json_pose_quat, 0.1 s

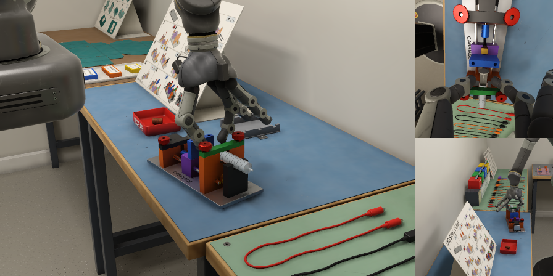R 445 67 109, 1 -13 -99, 99 13 0, 30, tips 0 -28 176, 30 124 158, 0 25 178, -30 124 157. Camera -17 -755 494, 45 81 -38, 87 -49 -2
{"arm": {"position": [0.445, 0.067, 0.109], "rotation": [0.047, 0.658, 0.750, -0.044], "gripper": 0.030, "thumb": [0.000, -0.028, 0.176], "index": [0.030, 0.124, 0.158], "middle": [0.000, 0.025, 0.178], "ring": [-0.030, 0.124, 0.157]}}

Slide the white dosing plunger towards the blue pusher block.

{"arm": {"position": [0.445, 0.067, 0.095], "rotation": [0.051, 0.657, 0.751, -0.046], "thumb": [0.000, -0.028, 0.175], "index": [0.030, 0.125, 0.157], "middle": [0.000, 0.026, 0.178], "ring": [-0.030, 0.125, 0.157]}}
